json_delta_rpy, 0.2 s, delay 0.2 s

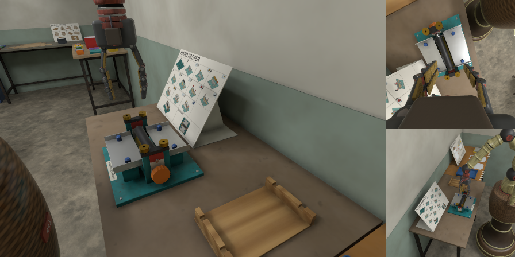R 420 219 236, 0 0 -100, -98 22 0, 73. Base. Camera 388 -385 433, 30 82 -49, 93 -36 -3

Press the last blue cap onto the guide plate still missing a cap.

{"arm": {"position": {"x": 0.7, "y": -0.4, "z": -0.1}, "grip": 0.61}}
